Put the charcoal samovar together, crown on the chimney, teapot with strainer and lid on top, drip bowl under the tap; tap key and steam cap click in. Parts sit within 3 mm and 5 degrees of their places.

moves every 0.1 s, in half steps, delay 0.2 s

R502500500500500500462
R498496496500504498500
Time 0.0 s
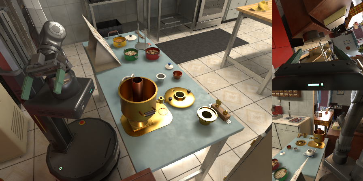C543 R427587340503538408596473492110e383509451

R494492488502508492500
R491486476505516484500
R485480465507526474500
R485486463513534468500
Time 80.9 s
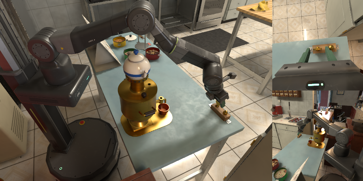C543 R602668403542589517538500407052e504563415

hold
hold
R498498500500500500469
hold
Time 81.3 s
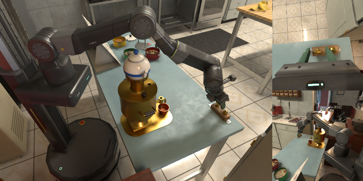C543 R603670403542589517538500407052e505564415

hold
hold
hold
hold
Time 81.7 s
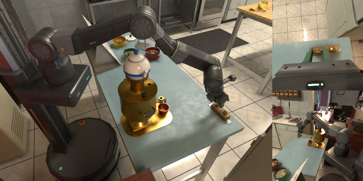C543 R603670403542589517538500407032e505564415

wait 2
R498486500
R498474500
R498462500
R498458500500504500500
R498458496500518500500
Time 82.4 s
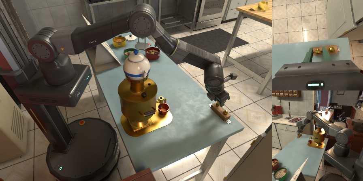C543 R603666403542589517538500407032e504561415

R494464494500534500500
R486464492500548500500
R478462491500558500500
R470464491500560500500
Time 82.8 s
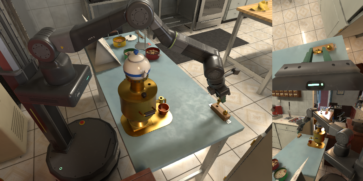C543 R602659402544589509520500402032e502555417

R464470489498560500500
R458474489498560500500
R452476490500560500500
R446480490500562498500
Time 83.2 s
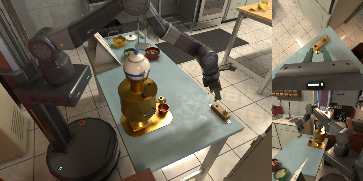C543 R596652400543589489476500403032e498545422

R442482492500562500500
R440484492500560500500
R436486492500560500500
R432488492500560500500
